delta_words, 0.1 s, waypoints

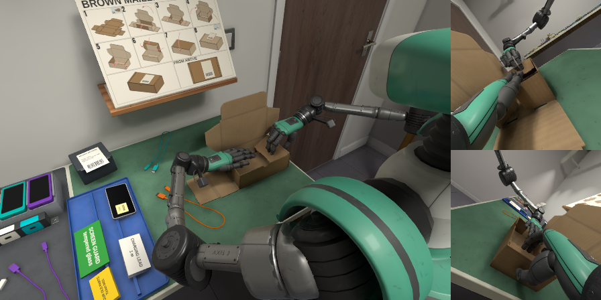R 182 600 715, -37 90 -21, -79 -43 -45, 42, tips 15 18 124, 24 75 126, 6 76 125, -10 40 66, -21 39 60. L 24 654 639, 46 88 15, -75 47 -47, 27, tips 48 -106 74, 26 -143 97, 5 -154 102, -17 -144 97, -40 -122 85. Base. Camera 1502, -1 64 77, 100 2 0

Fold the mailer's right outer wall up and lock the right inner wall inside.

R down 15 tipaway 0 close 2t500501500i500499500m500500500r500500500l501500500 L right 2 down 15 near 4 tipnear 1 cw 1 open 2t501501501i500500500r500500500l500500500 B500500500
